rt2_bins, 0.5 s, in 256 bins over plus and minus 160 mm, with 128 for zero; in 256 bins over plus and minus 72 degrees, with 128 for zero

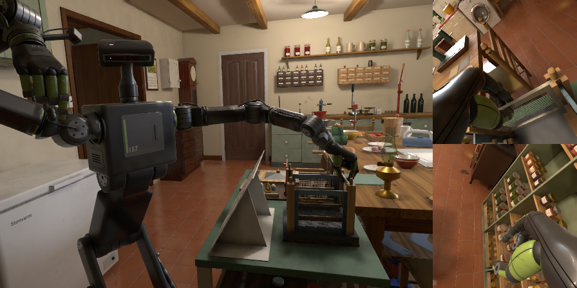R 376 -358 487, 0 0 -100, 100 0 0, 22, tips 15 21 124, 15 72 125, 6 43 74, -10 40 66, -21 39 60. L 617 483 194, 5 2 -100, -83 -56 -5, 2, tips 14 -37 124, 23 -53 126, 6 -55 125, -10 -43 56, -22 -42 51. Base. Camera 990 -547 514, -69 70 -17, 72 69 -4

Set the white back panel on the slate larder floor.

0 128 128 128 128 128 128 198 128 128 128 128 128 128 128 128 128 128 128 128 128 128 128 128 128 118 128 128 128 253 127 138 131 129 122 130 128 124 130 128 128 128 128 128 128 128 128 128
